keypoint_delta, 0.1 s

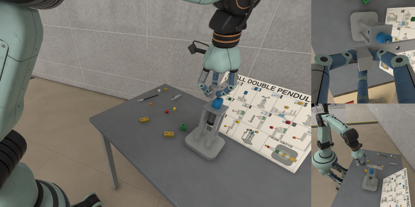R 192 210 397, 16 97 19, 95 -20 23, 20, tips 0 -20 146, 16 10 146, -13 7 145. Base. Camera 529, 2 56 83, 100 -4 0

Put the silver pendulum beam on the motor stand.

R499510502516497501488503494t502530481i475472476m512489492 B500500500
